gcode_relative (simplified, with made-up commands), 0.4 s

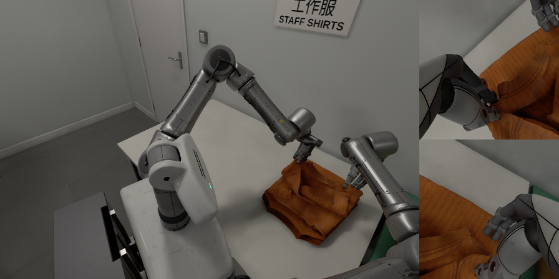R 734 -100 133, -37 1 -93, 93 -3 -37, 47, tips 13 19 134, 25 82 136, 6 83 135, -12 83 131. L 643 73 170, -18 -1 -98, -98 -8 18, 0, tips 17 -41 135, 26 -56 136, 5 -55 137, -11 -52 132. Base. Camera -3 -257 792, 40 67 -63, 85 -53 -2

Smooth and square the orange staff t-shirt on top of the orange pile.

T1 G91 G1 X-1.0 Y2.1 Z-20.7 A0.0 B0.0 C-0.3 S47.0
